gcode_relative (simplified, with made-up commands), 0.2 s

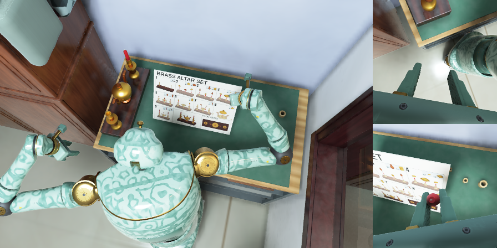R 378 -453 308, 49 -2 -87, -4 -100 0, 17. L 331 298 267, 14 -26 -95, -88 -48 0, 47. Base. Camera -107 -131 1444, 34 -6 -94, -23 -97 -2

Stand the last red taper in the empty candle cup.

T1 G91 G1 X13.0 Y43.8 Z14.3 A0.0 B0.0 C0.0 S8.8
